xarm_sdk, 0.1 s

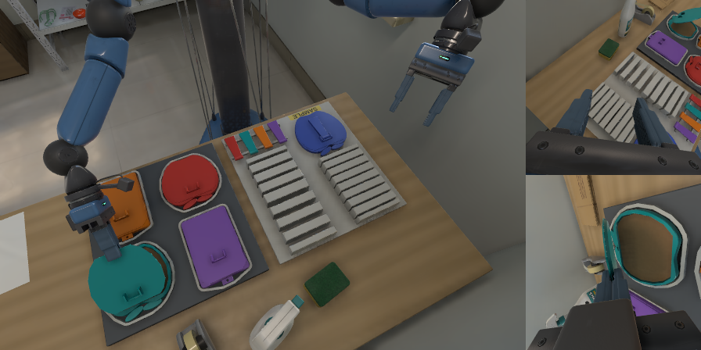R 663 -414 124, 78 11 -61, -61 -8 -79, 5. L 614 258 302, 45 -51 -73, -77 -64 -2, 60. Base. Camera 901 -142 741, -47 14 -87, 29 96 0
right.set_servo_cartesian([662.6, -414.2, 124.2, -127.9, 0.2, -81.8])
right.set_gripper_position(42)
left.set_servo_cartesian([613.8, 257.9, 302.1, -178.2, -43.0, -51.6])
left.set_gripper_position(539)
base.move(0.0, 0.0, 0.0)

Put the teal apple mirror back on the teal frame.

right.set_servo_cartesian([662.6, -413.7, 123.1, -127.9, 0.2, -81.8])
right.set_gripper_position(0)
left.set_servo_cartesian([613.7, 257.3, 302.3, -178.3, -43.0, -51.5])
base.move(0.0, -0.1, 0.0)
